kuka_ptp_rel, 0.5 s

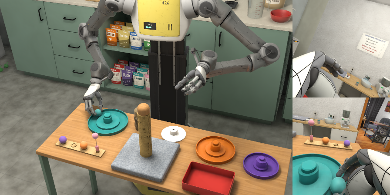R joints -27 44 -34 120 -30 -41 103, 365 -298 757, 28 32 -90, 88 -47 11, 35, tips 14 25 134, 26 76 136, 7 75 135, -11 47 60. L joints 6 57 -43 135 -35 -48 142, 533 189 1068, 61 -69 -39, -79 -53 -29, 77, tips 11 -5 134, 26 -97 136, 6 -99 135, -11 -43 72. Torso joints 782. Camera 1925 423 1988, -79 -23 -56, -24 97 -4

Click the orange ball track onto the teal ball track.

R: PTP_REL {A1 -1.38, A2 5.13, A3 3.15, A4 5.10, A5 5.26, A6 -2.88, A7 0.86}
R: GRIP(43.9)
R: SET_thumb({thumb_x -1.3, thumb_y -5.0, thumb_z -0.1})
R: SET_index({index_x 0.2, index_y 5.5, index_z 0.1})
R: SET_middle({middle_x 0.0, middle_y 5.5, middle_z 0.2})
R: SET_ring({ring_x 0.0, ring_y -1.8, ring_z 7.3})
L: PTP_REL {A1 -3.11, A2 7.50, A3 -2.07, A4 -3.52, A5 9.65, A6 -2.45, A7 -1.34}
L: GRIP(55.4)
L: SET_thumb({thumb_x 0.3, thumb_y -7.8, thumb_z -0.2})
L: SET_index({index_x 0.0, index_y 7.7, index_z -0.1})
L: SET_middle({middle_x 0.0, middle_y 8.6, middle_z 0.0})
L: SET_ring({ring_x 0.0, ring_y 0.6, ring_z -1.4})
